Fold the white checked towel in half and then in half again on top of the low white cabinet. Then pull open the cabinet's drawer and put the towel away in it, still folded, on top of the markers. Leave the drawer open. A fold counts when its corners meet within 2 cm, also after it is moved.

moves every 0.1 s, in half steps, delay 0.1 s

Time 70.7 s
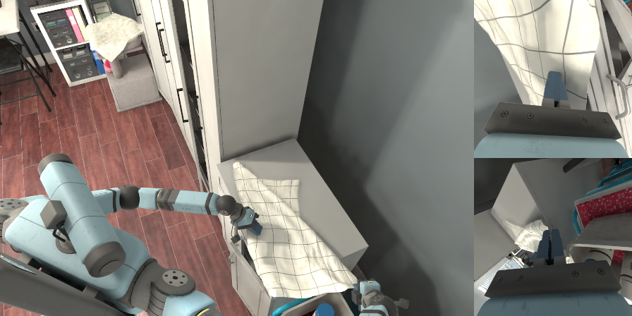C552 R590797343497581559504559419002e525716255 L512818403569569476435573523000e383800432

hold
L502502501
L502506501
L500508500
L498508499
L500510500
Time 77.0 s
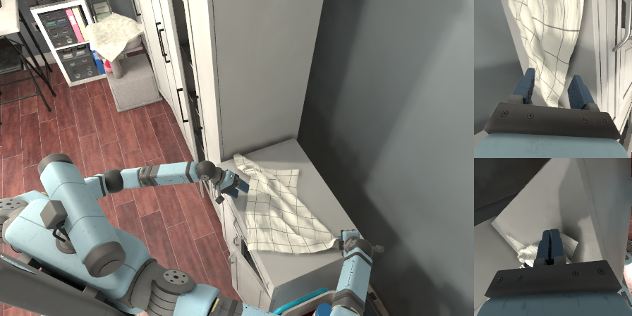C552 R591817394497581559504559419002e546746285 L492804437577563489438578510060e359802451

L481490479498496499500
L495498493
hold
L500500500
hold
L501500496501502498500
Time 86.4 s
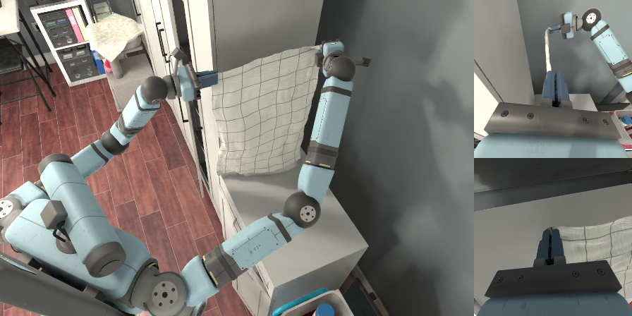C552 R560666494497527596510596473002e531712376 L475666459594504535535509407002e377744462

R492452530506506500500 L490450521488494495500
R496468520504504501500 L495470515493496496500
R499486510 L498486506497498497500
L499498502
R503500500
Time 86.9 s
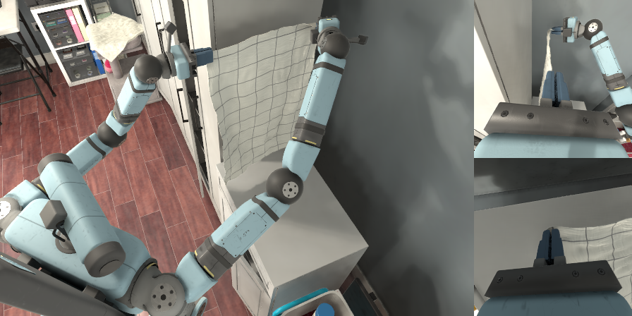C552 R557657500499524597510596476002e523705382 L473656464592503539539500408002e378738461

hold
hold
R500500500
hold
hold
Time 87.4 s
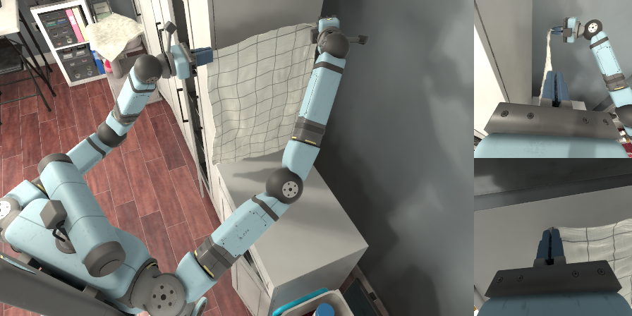C552 R557657500500524597510597476002e523705382 L473656464592503539539500408002e378738461

hold
hold
hold
hold
hold
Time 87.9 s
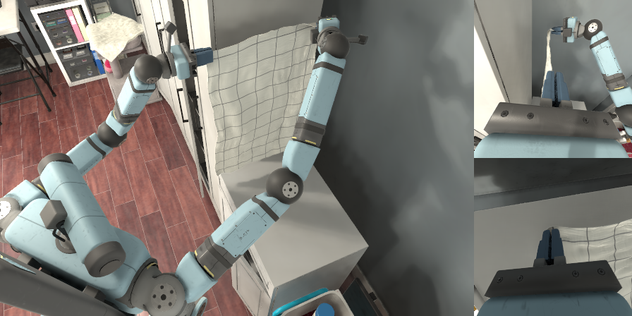C552 R558657500500524597510597476002e523705382 L473656464592503539539500408002e378739461

hold
hold
hold
hold
hold
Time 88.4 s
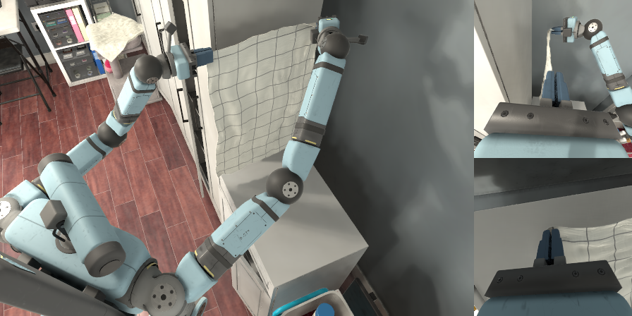C552 R558657500500524597510597476002e524705382 L473656464592503539539500408002e378739461

hold
hold
hold
hold
hold
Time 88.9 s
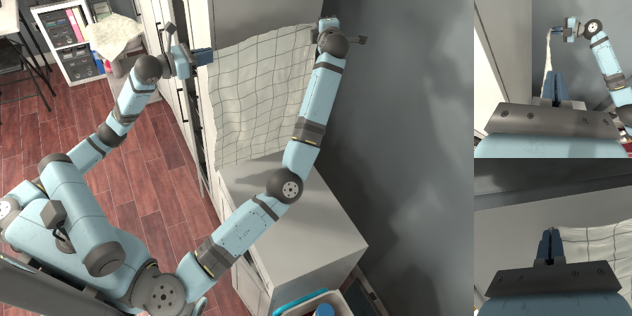C552 R558657500500524597510597476002e524705382 L473656464592503539539500408002e378739461

hold
hold
hold
hold
hold
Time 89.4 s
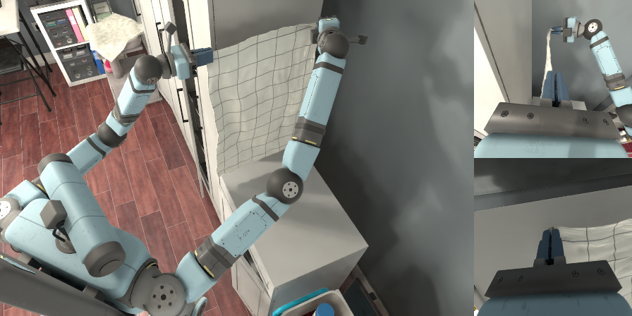C552 R558657500500524597510597476002e524705382 L473657464592503539539500408002e378739461

hold
hold
hold
hold
hold
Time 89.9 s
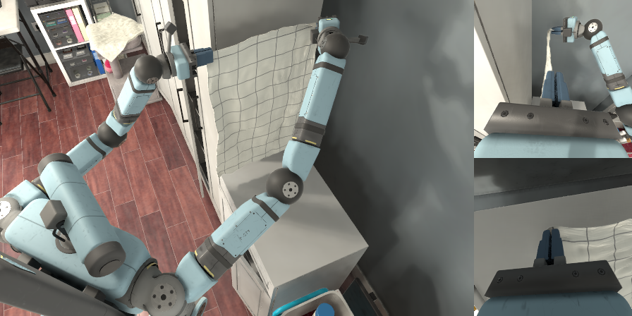C552 R558657500500524597510597476002e524705382 L473657464592503539539500408002e378739461

hold
hold
hold
hold
hold
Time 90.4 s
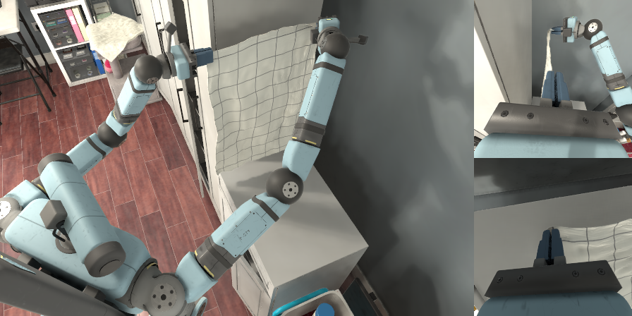C552 R558657500500524597510597476002e524705382 L473657464592503539539500408002e378739461

hold
hold
hold
hold
hold
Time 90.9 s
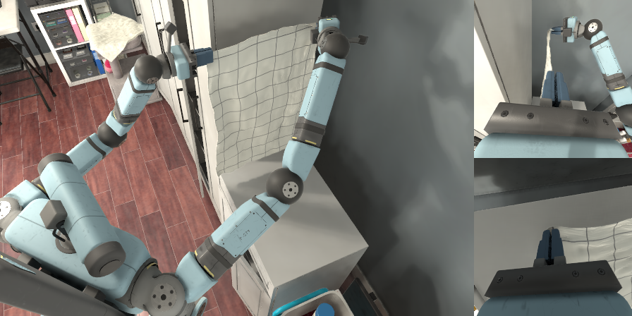C552 R558657500500524597510597476002e524705382 L473657464592503539539500408002e378739461

hold
hold
hold
hold
hold
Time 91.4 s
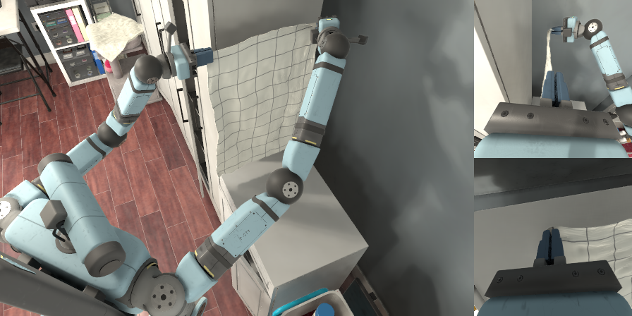C552 R558657500500524597510597476002e524705382 L473657464592503539539500408002e378739461

hold
hold
hold
hold
hold
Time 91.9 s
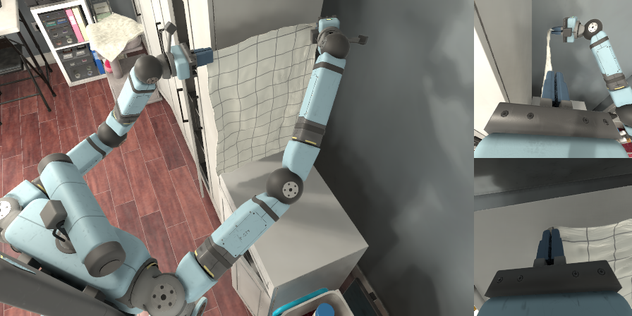C552 R558657500500524597510597476002e524705382 L473657464592503539539500408002e378739461

hold
R506508490 L504508490
R512516476498502499500 L508518475500502500500
R521532457497500497500 L518530458500506500500e503518500
R528544440496500499500 L524542444500510500500
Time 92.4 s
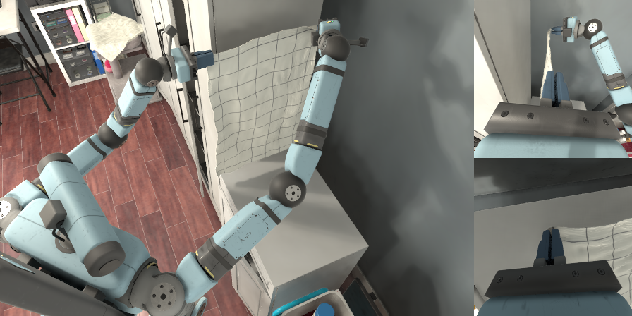C552 R559659496500525597511596475002e530710377 L475659460593503537537501407002e378741461

R536556425494500498500 L529556430500512500500
R539566415493500496500 L533566420499514502500e501526498
R538574414491498498500e556552408 L534570415499514502500e484510510
R534576418490496499500e546548413 L531574421499514502500e492520503
R530580423487494499500e537546421 L529582424497512503500
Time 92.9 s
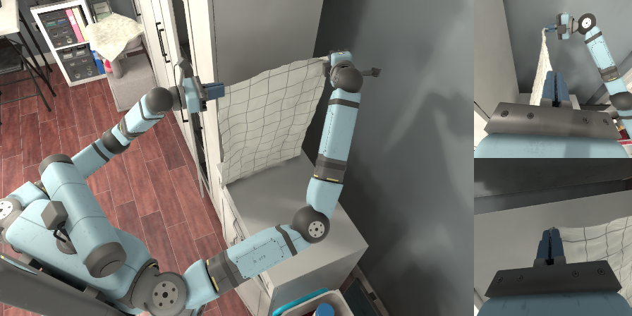C552 R568676475500531595513594469002e545724354 L483676440596503527527501404002e379748460

R530590428486492501500 L528588429499512504500
R531592431486490501500 L529590430499512504500e504530493
R528594431484488500500 L529590430499510504500e500520497
R525592432484488500500 L526590430500510506500e509532487
R525592432485488503500 L528592429499512507500
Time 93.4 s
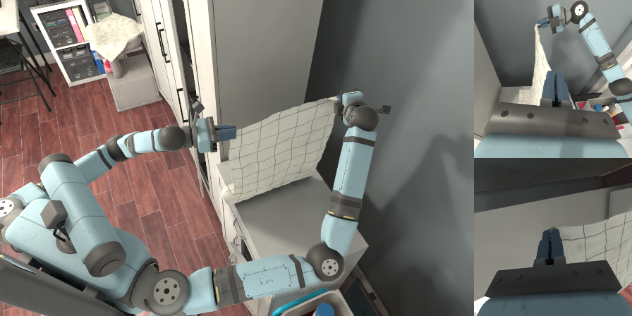C552 R576700456492543590516590458002e551737334 L491700420598507517517501401002e381759457

R528592431485488503500 L528590431499510504500
R528594431483488501500 L528592431499510504500
R525594432483488501500 L526590430500512506500
R525592432484488500500e500514436 L526590430500510506500e513542469
R526592430486488501500 L528590429499510504500e515540468
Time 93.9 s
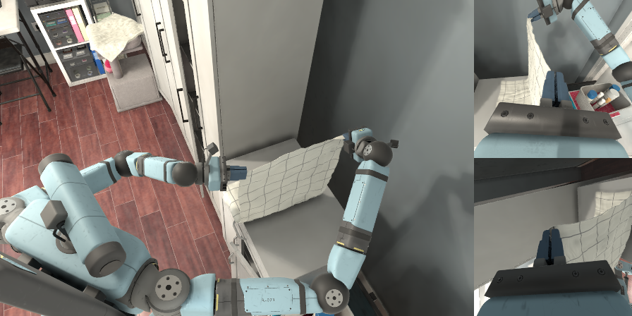C552 R583725437482555582520583448002e552743316 L499726401599512507507501400002e385773448

R526590430485488503500 L528592431498510506500
R524590439483490501500 L525588440498508506500
R519584450483490498500 L519584453495506506500
R508574475481492497500 L508574478489500504500
R499564502481494497500 L498564509482494503500
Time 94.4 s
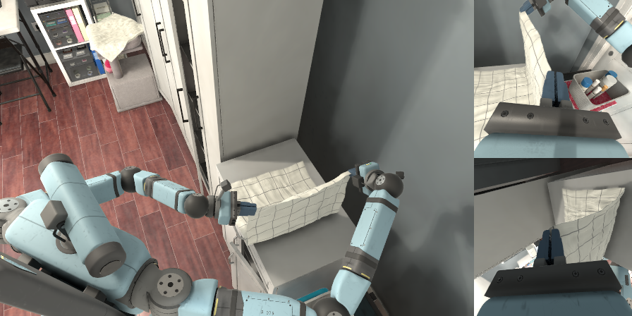C552 R589749421474566571525575439002e551747307 L506750385599516500501497400002e387787438

R487556531478498494500 L485554542472486502500e467560490
R478550553478500492500 L475546566466480502500
R473544561479500490500e504502562 L470544577465476501500
R475546563479500490500e502502565 L470544577463476500500
R476550561481500491500e499506565 L471550573462476498500
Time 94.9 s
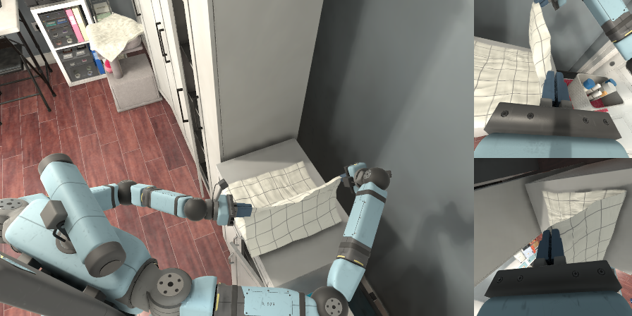C552 R585764432477580556531560426002e552748320 L500764399597519511517470406002e376804435

R475554560482500493500 L474554567460476497500
R476558558482500493500 L475556563461478496500
R476560556482500493500 L475558563461478496500
R476558556482500493500 L475558563460478494500
R477558557484502491500 L475558560460478494500e463548457
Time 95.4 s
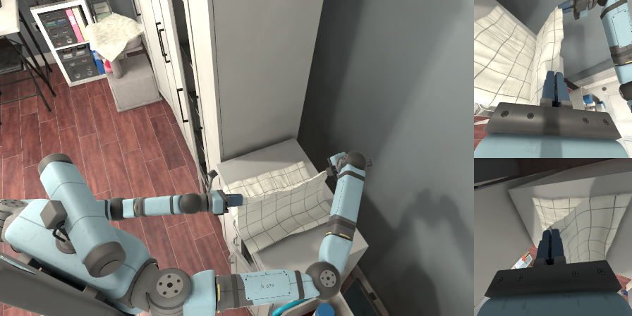C552 R578780448483590541535545417002e550752339 L493779418594523524533437430002e364822424

R477558557484500491500 L475560560461478496500e466542460
R477560557484500494500 L475560560461478496500e470538458
R478558555484500494500 L475558560461478496500e474534456
R477556554484500491500 L476558558463478494500e475526462
R479550548485500493500 L478554553466480494500e474514491
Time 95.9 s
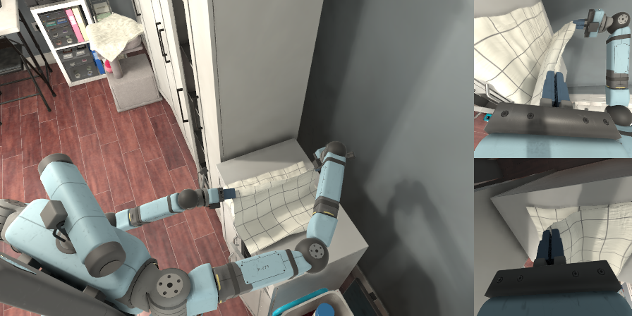C552 R572796464489596527537529412002e543755359 L486796434590529533540415465002e356831413

R482542542488500495500 L479544545471484496500e478508504
R488532529493500496500 L485530532480488499500e487508499
R493518518495500496500 L491520519486492498500
R496508507 L496510507
hold
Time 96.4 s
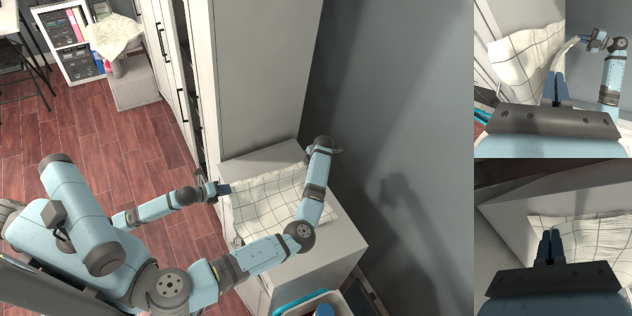C552 R568805473493598519538520410002e538757370 L482805444586534537540409489002e353833412

L500500500
hold
hold
hold
R499500502 L499500502
R498506506497500500500 L498506506497500500500
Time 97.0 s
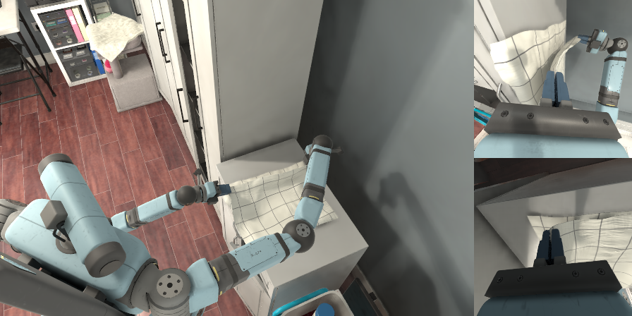C552 R568805473493598519538520410002e538757369 L482805444586534537540409489002e353833412

R495514509 L494514510496498499500
R493524515496500499500 L490522518493498499500
R489530519 L488528524493498499500
R487532521497500497500 L486532525493498499500
R487532521495500496500 L488532524492496501500
